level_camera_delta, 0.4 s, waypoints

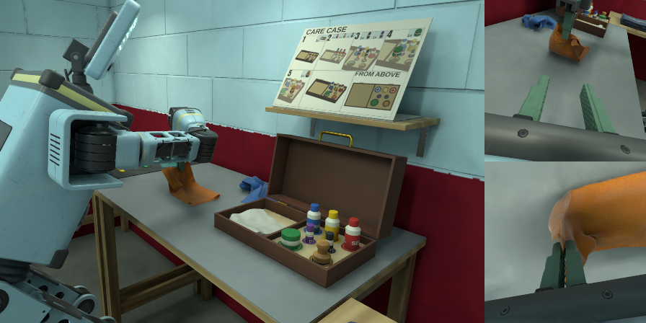R -240 383 1356, 0 100 0, 67 0 -74, 4. L -473 353 1491, 83 25 -50, -52 1 -85, 41. Base. Camera 477, 1 25 97, 100 -3 0

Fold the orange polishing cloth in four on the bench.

R505499495502500502496 L500500500 B500500500
